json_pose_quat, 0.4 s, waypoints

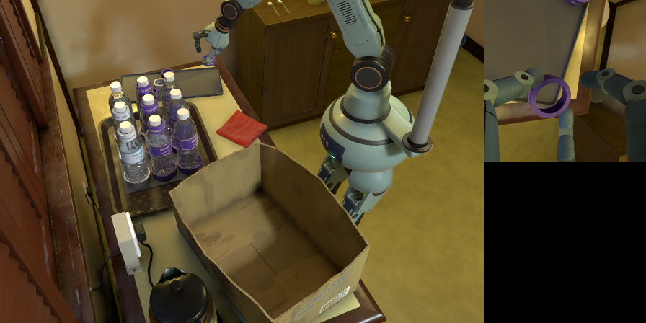R 389 -430 95, 30 -38 -87, -41 -88 24, 47, tips 0 -34 146, 24 13 145, -28 17 146. Base. Camera 847 907 1021, -28 -62 -73, -91 41 0
{"arm": {"position": [0.389, -0.430, 0.095], "rotation": [0.165, 0.950, -0.185, 0.191], "gripper": 0.047, "thumb": [0.000, -0.034, 0.146], "index": [0.024, 0.013, 0.145], "middle": [-0.028, 0.017, 0.146]}, "base": [0.000, 0.000, 0.000]}

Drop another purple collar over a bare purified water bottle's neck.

{"arm": {"position": [0.438, -0.387, 0.174], "rotation": [0.136, 0.966, -0.129, 0.177], "gripper": 0.032, "thumb": [0.000, -0.032, 0.146], "middle": [-0.026, 0.013, 0.145]}}
